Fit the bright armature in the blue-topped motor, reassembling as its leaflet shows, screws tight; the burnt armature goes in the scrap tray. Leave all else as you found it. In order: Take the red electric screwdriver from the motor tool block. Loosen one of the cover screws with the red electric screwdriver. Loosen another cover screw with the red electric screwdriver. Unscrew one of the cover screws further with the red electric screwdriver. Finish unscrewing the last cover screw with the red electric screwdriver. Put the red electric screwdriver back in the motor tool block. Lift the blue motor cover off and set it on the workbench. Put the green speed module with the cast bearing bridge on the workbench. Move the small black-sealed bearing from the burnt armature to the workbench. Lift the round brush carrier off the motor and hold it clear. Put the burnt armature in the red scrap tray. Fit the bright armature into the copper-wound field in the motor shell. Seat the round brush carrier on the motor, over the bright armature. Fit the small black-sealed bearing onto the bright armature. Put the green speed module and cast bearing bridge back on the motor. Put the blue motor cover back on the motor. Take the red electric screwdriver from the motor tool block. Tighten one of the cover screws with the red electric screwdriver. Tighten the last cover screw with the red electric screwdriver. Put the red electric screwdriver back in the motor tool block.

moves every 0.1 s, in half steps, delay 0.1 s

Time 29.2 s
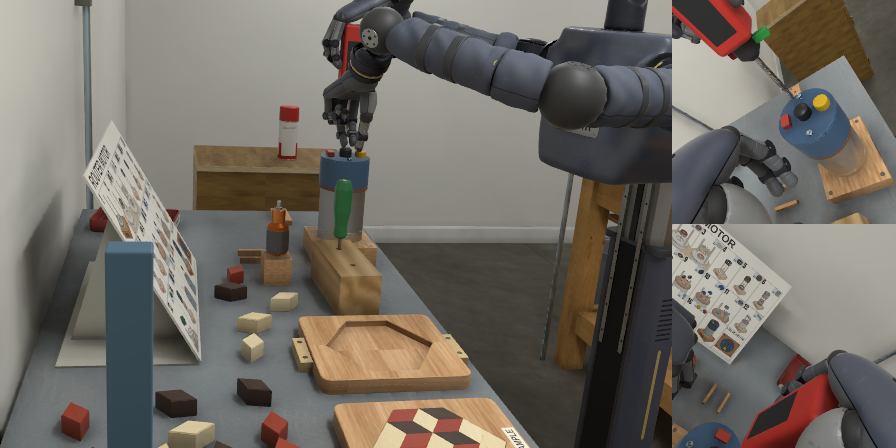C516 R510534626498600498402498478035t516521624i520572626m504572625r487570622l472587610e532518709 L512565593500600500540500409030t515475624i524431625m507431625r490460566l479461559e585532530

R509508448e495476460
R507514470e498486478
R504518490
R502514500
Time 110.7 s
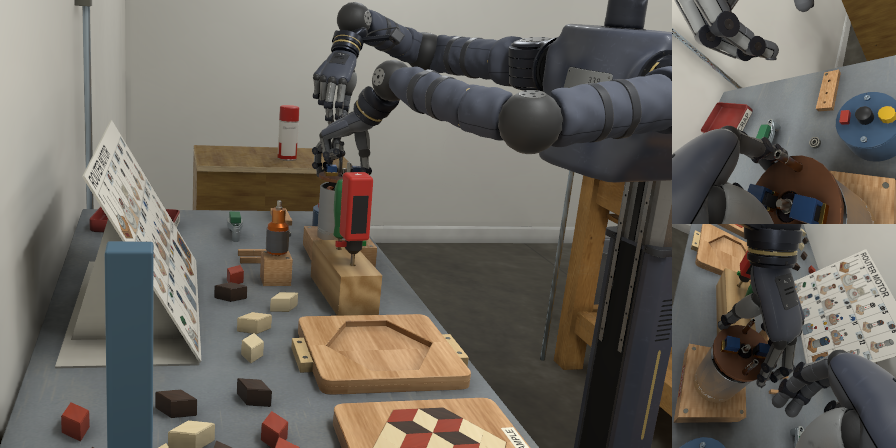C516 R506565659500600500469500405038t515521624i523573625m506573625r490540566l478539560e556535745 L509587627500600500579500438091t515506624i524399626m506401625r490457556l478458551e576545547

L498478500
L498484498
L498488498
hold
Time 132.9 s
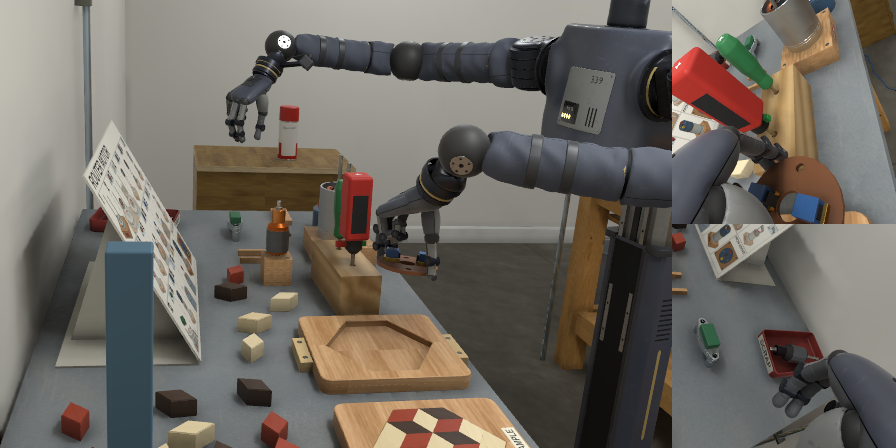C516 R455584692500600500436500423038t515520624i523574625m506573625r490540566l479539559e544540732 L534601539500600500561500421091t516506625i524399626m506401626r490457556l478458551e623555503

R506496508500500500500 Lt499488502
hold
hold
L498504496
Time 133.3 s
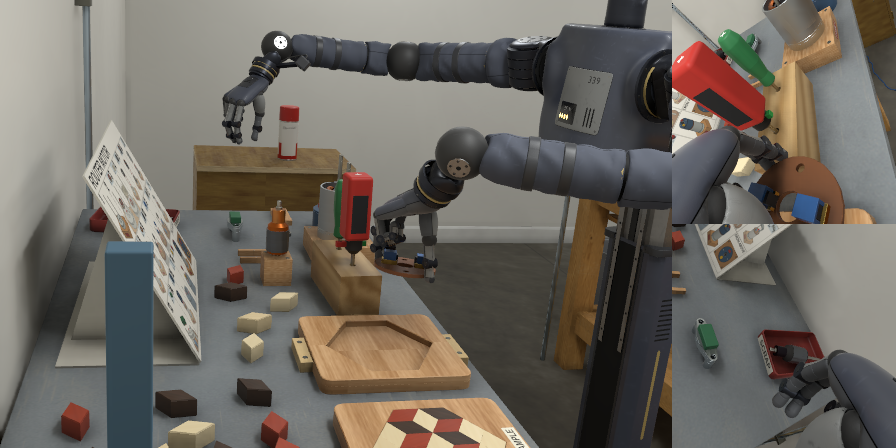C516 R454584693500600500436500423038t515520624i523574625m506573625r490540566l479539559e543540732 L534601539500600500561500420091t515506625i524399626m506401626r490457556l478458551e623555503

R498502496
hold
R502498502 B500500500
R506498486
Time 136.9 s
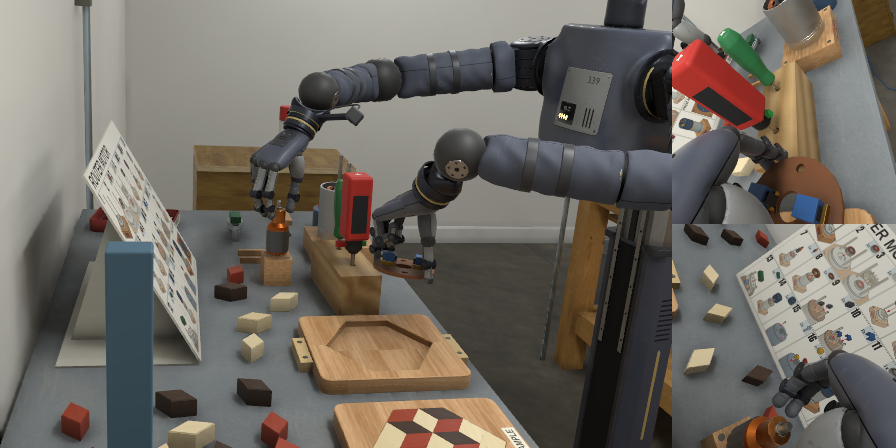C516 R481596585500600500436500423038t515520624i523574625m506573625r490540566l479539559e526547679 L533602539500600500560500420091t515506625i524400626m506401626r490457556l478458551e623555503

R502504500
hold
hold
Rt500504500i500496500m500495500
Rt500505500
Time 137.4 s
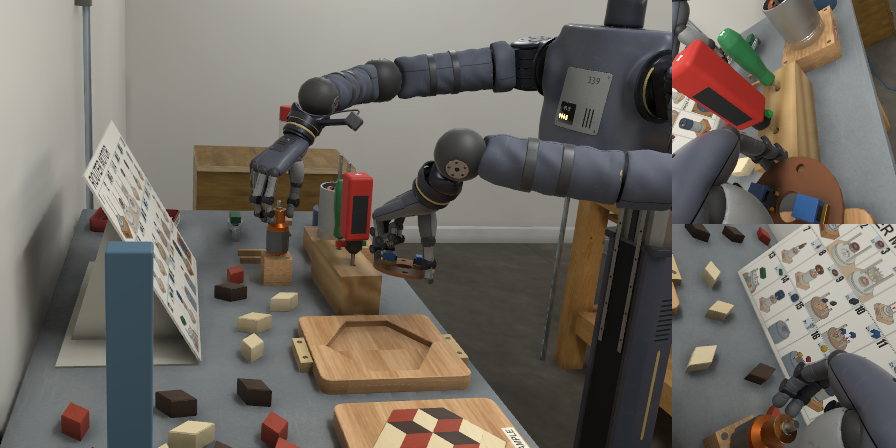C516 R481597585500600500436500423038t515520624i523574625m506573625r490540566l479539559e526547679 L533602539500600500560500420091t515506625i524400626m506401626r490457556l478458551e623555503

Rt500505500i500495500m500495500
Rt500504500i500496500m500495500
Rt500504500i500496500m500495500
Rt500504500i500495500m500494500
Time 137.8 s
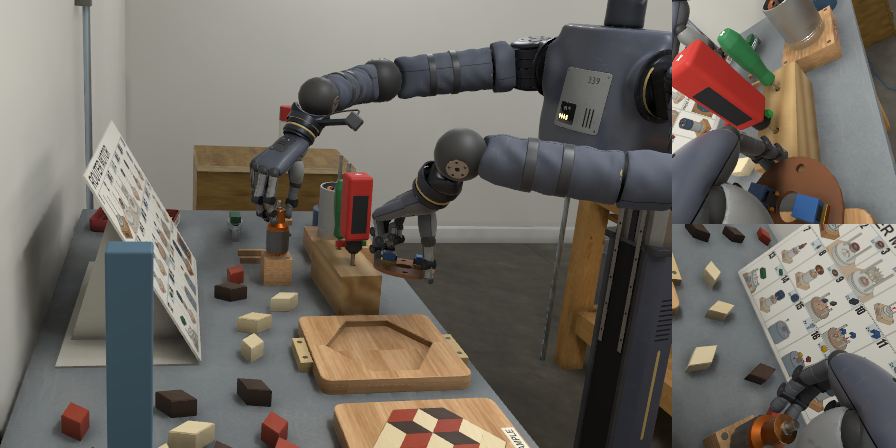C516 R481597585500600500436500423026t515526624i523568625m506566626r490540566l479539559e526547679 L533602539500600500560500420091t515506625i524400626m506401626r490457556l478458551e623555503

Rt500504500i500495500m500494500
Rt500505500i500495500m500494500
Rt500499500i500495500m500500499
Ri500495500
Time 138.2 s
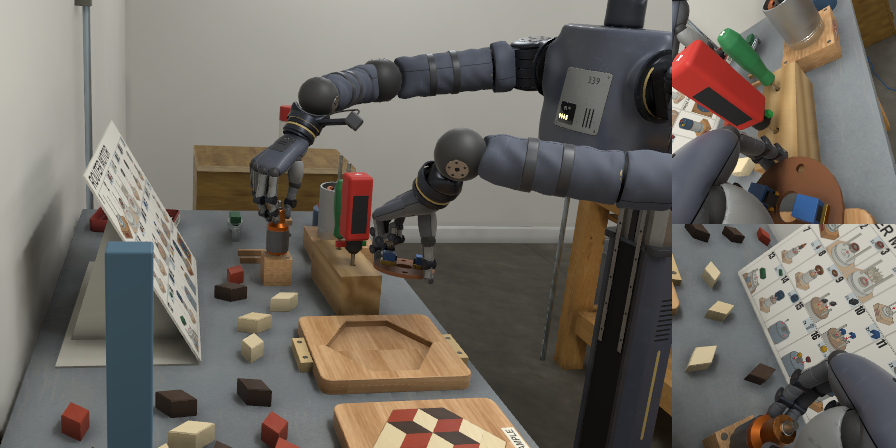C516 R481597585500600500436500423019t515528625i523562625m506562627r490540566l479539559e526547679 L533602539500600500560500420091t515506625i524400626m506401626r490457556l478458551e623555503

Rt500507498i500499499m500495498
Rt501517496i499496498m500491497r500500497l500500498
Rt501520495i499495498m499490497
Rt501517495i499494498r500500497l501500497
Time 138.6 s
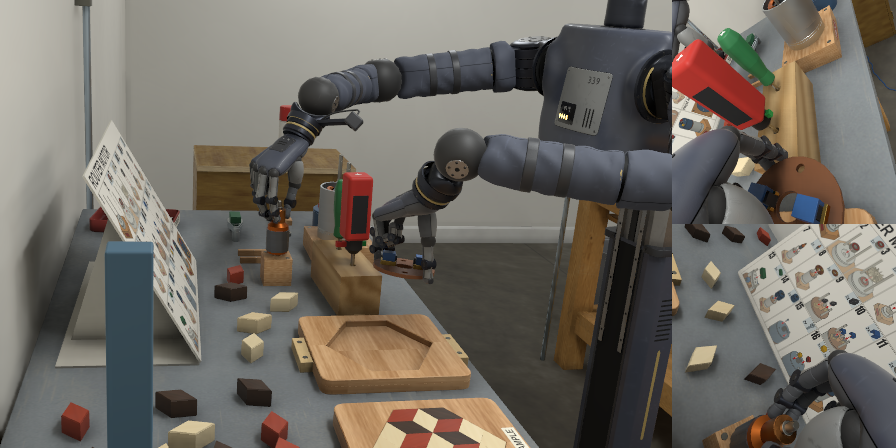C516 R481597585500600500436500423017t515529624i523561625m507561626r490540565l479539558e526547679 L533602539500600500560500420091t515506625i524400626m506401626r490457556l478458551e623555503

Rm499490496r500500497
Ri499493498r500500497l501501498
Rr500500497l500500498
R500496502
R500480500r500501497l500500498
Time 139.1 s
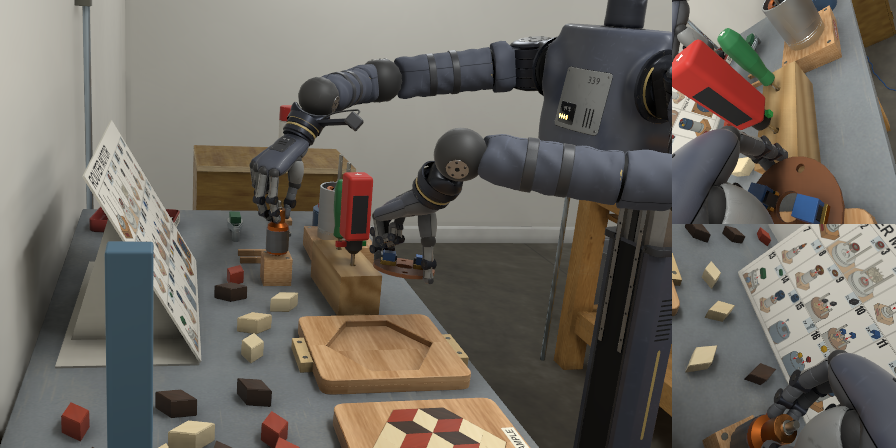C516 R481597585500600500436500423016t515530624i524561625m506561626r490540561l479540555e526547679 L533602539500600500560500420091t515506625i524400626m506401626r490457556l478458551e623555503

R500458500
R500432498t501518494i499493497m500488495r500501497l500501498
R502416502t501520494i498492497l500501498
R508412506t502522493i498491497m500486494r500501498
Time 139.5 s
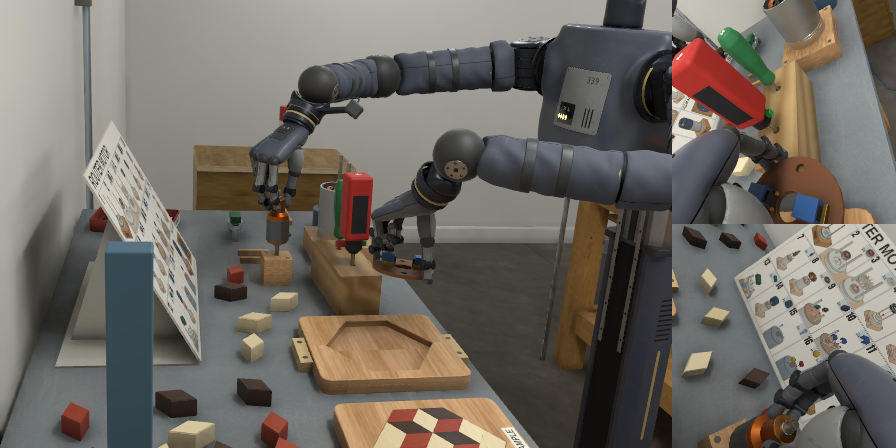C516 R481592585500600500436500423016t515530624i524561625m506561626r490541558l479540553e526544679 L533602539500600500560500420091t515506624i524400626m506401626r490457556l478458551e623555503

R512418514l500501499
R521432532r499502499l500501499
R533442549e501472554
R541446559e503470562 Lt498488502
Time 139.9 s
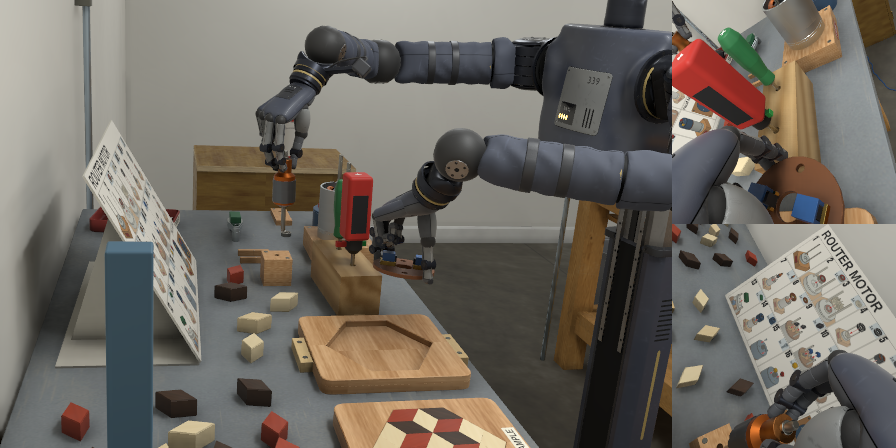C516 R484574588500600500436500423015t516531625i523561625m507561626r490542556l478541551e525537683 L533602539500600500560500420091t515506624i524400626m506401626r490457556l478458551e623555503

R543446561
R543446561
R543446559
R541446559
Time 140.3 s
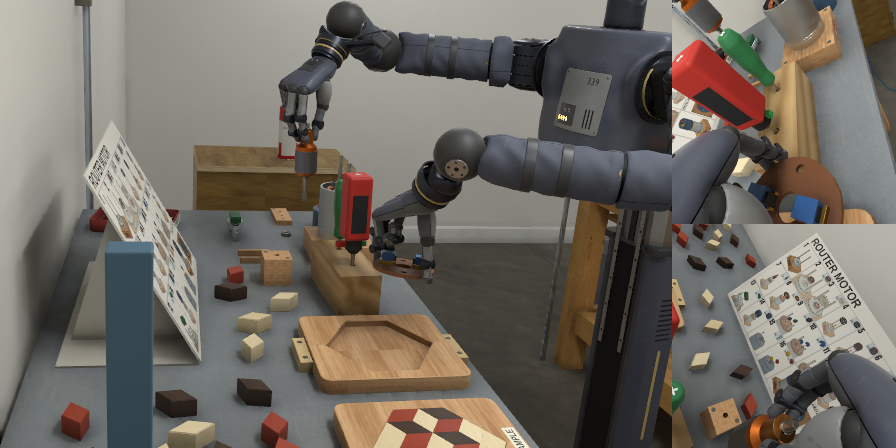C516 R492563601500600499436499423015t517530625i523561625m507561626r490543556l478542551e527532697 L533602539500600500560500420091t513506624i524400626m506401626r490457556l478458551e623555503

R541446559t500521492 Lt501488502
R543448559
R543450559
R539460555e521482548
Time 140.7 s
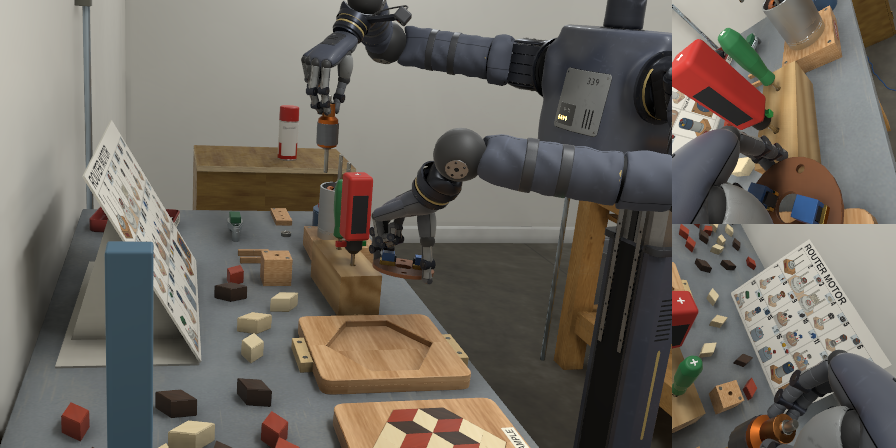C516 R501552614500600500436499423015t517530624i523561625m507561626r490543556l478542551e530528709 L533602539500600500560500420091t514506624i524400626m506401626r490457556l478458551e623555503

R533472549e521486544
R525480537
R517490524
R510508512
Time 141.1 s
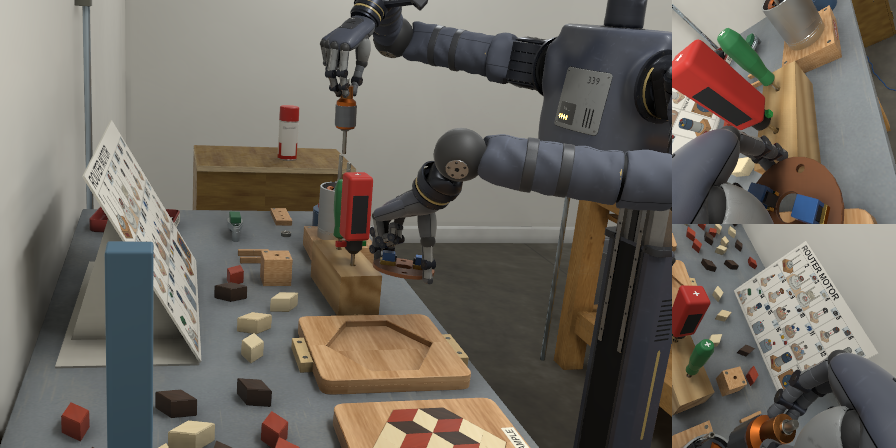C516 R508546625500600500436499424015t517530624i523561625m507561626r490543556l478542551e535526719 L533602539500600500560500420091t514506624i524400626m506401626r490457556l478458551e623555503

R504526504t499521493m499486493
R502546500
R500560500
R500564500
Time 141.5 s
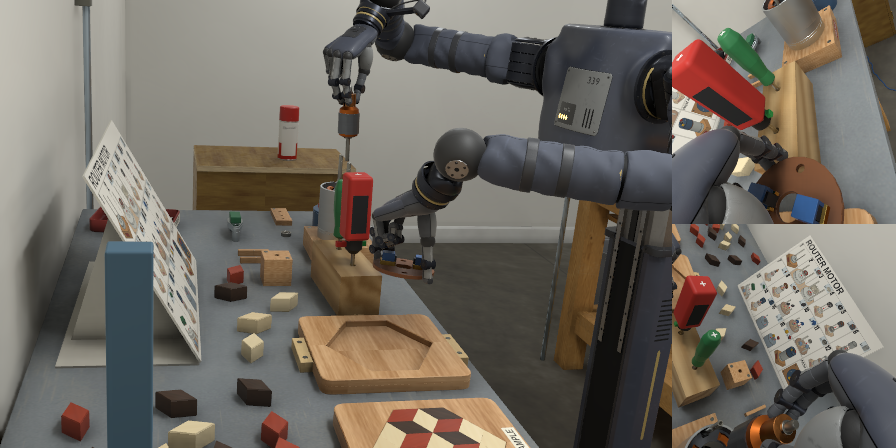C516 R509552626500600500436500423015t516530624i523561625m507561626r490543556l478542551e536528721 L533602539500600500560500420091t514506624i524400626m506401626r490457556l478458551e623555503

R502558500
R502544500 Lt501488502
R502530500
R502512500
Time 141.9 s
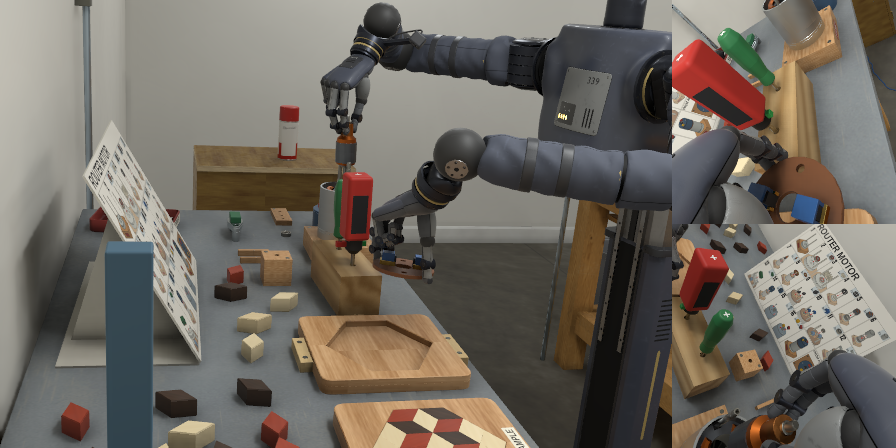C516 R509564626500600500436500423015t516530624i523560625m507561626r490543556l478542551e537534723 L533602539500600500560500420091t514506624i524400626m506401626r490457556l478458551e623555503

R502502502
hold
hold
hold
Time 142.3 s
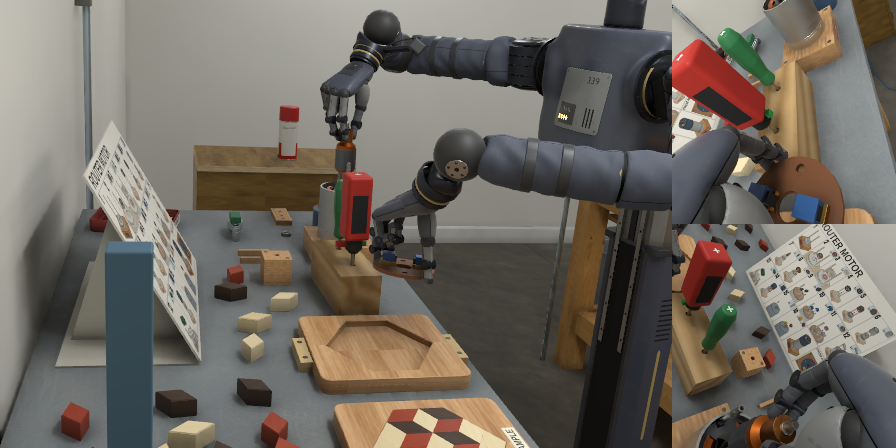C516 R509567626500600500436500423015t516530624i523560625m507561626r490543556l478542551e537535724 L533602539500600500560500420091t515506625i524400626m506401626r490457556l478458551e623555503

hold
R502494500
hold
hold
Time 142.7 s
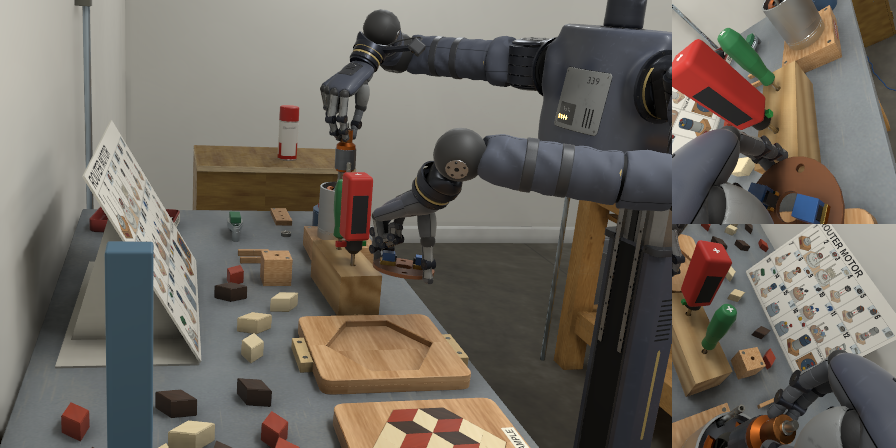C516 R509567626500600500436500423015t516530624i523560625m507561626r490543556l478542551e537535724 L533602539500600500560500420091t515506625i524400626m506401626r490457556l478458551e623555503

hold
R502510500e502498504
R502524500e502504502
R502532502500502502500t499521493i499492497m499485492e504510506
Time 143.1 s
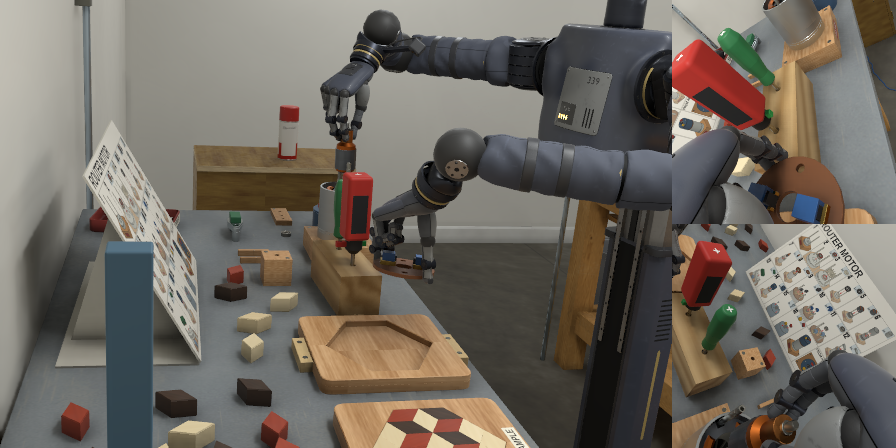C516 R509568626500600500436500423015t516530624i523560625m507561626r490543556l478542551e537535724 L533602539500600500560500420091t515506625i524400626m506401626r490457556l478458551e623555503

R502534502e504512506
R502528502500500502500
R502522502
R502510500
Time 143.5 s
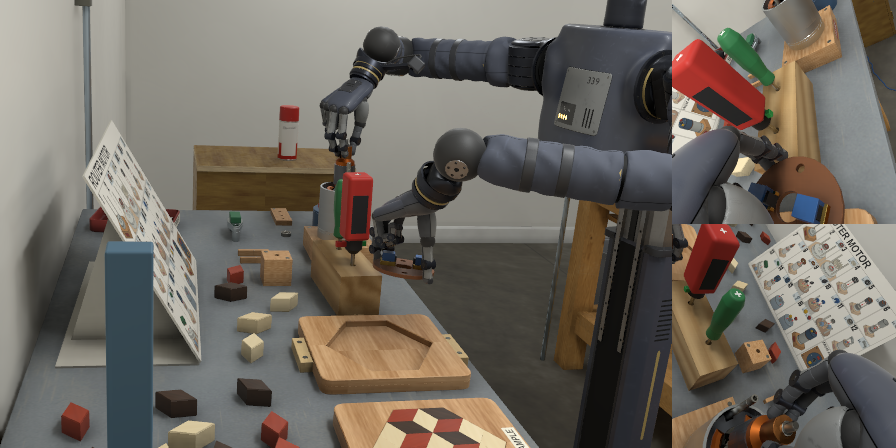C516 R509576627499600500435499424015t516530625i524560625m507560626r490543556l478542551e538537725 L533602539500600500560500420091t515506625i524400626m506401626r490457556l478458551e623555503

hold
hold
R502496500
hold
